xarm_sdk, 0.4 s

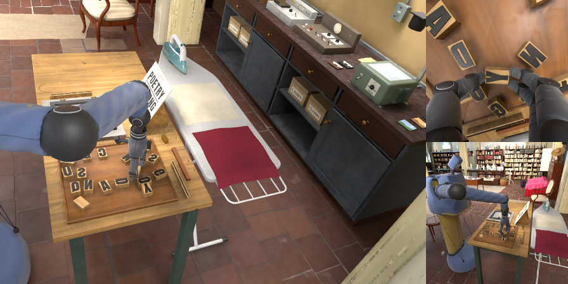R 765 -229 897, 0 1 -100, 43 90 1, 46, tips 0 -35 176, 15 34 178, -15 34 178. Base. Camera 506 -1172 1917, 40 65 -64, 91 -38 18
arm.set_servo_cartesian([765.3, -228.6, 897.0, 179.4, -0.3, 154.8])
arm.set_gripper_position(258)
arm.move_thumb(0.0, -34.7, 176.3)
arm.move_index(15.2, 34.0, 178.1)
arm.move_middle(-15.2, 33.9, 178.1)
base.move(0.0, 0.0, 0.0)

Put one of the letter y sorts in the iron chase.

arm.set_servo_cartesian([762.3, -217.5, 934.1, 179.5, 0.1, 157.3])
arm.set_gripper_position(176)
arm.move_thumb(0.0, -25.1, 174.2)
arm.move_index(15.2, 26.5, 176.8)
arm.move_middle(-15.2, 26.4, 176.9)
